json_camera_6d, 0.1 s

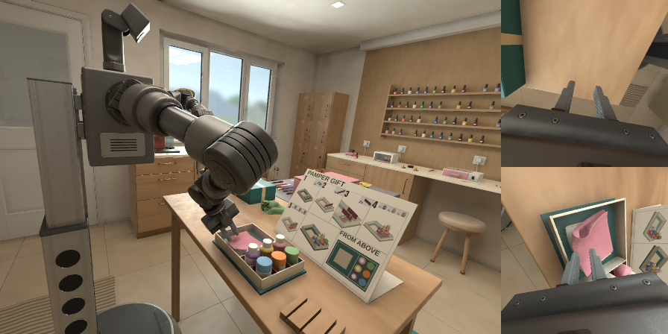R -63 233 769, 35 79 50, 74 -56 37, 20. L -257 27 1199, -7 97 22, -82 7 -57, 36. Base. Camera 466, 8 -97 -22
{"right": {"position": [-0.063, 0.233, 0.769], "rotation": [-0.574, -0.237, 0.784, 0.739, -0.562, 0.372], "gripper": 0.020}, "left": {"position": [-0.257, 0.027, 1.199], "rotation": [0.574, 0.222, -0.788, -0.816, 0.069, -0.574], "gripper": 0.036}, "base": [0.000, 0.000, 0.000]}

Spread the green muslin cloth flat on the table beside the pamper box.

{"right": {"position": [-0.063, 0.223, 0.767], "rotation": [-0.573, -0.235, 0.785, 0.758, -0.517, 0.398], "gripper": 0.024}, "left": {"position": [-0.257, 0.027, 1.199], "rotation": [0.574, 0.222, -0.788, -0.816, 0.069, -0.574], "gripper": 0.036}, "base": [0.000, 0.000, 0.000]}
